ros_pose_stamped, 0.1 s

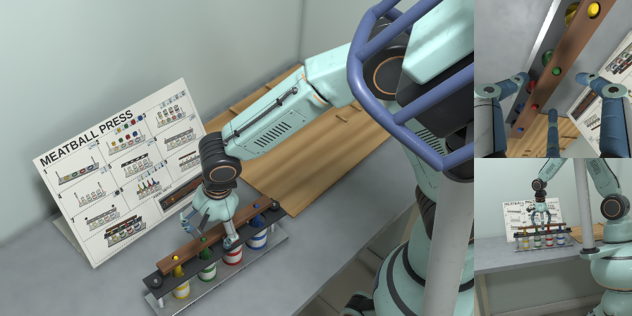R 389 219 149, 13 -4 -99, 94 -31 14, 85, tips 0 -51 147, 43 25 147, -44 25 147. Base. Camera -61 787 1128, 39 -57 -73, -83 -56 0
pose: {position: {x: 0.3892, y: 0.2194, z: 0.1487}, orientation: {x: 0.808, y: 0.585, z: 0.042, w: 0.057}}
gripper: {position: 0.0848}
thumb: {thumb_x: 0.0000, thumb_y: -0.0507, thumb_z: 0.1468}
index: {index_x: 0.0433, index_y: 0.0249, index_z: 0.1467}
middle: {middle_x: -0.0438, middle_y: 0.0253, middle_z: 0.1469}
base: {forward: 0.0000, left: 0.0000, turn_left: 0.000}

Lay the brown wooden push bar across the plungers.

pose: {position: {x: 0.3892, y: 0.2194, z: 0.1567}, orientation: {x: 0.808, y: 0.585, z: 0.042, w: 0.057}}
gripper: {position: 0.0849}
thumb: {thumb_x: 0.0000, thumb_y: -0.0509, thumb_z: 0.1470}
index: {index_x: 0.0440, index_y: 0.0251, index_z: 0.1466}
middle: {middle_x: -0.0440, middle_y: 0.0253, middle_z: 0.1468}
base: {forward: 0.0000, left: 0.0001, turn_left: 0.000}
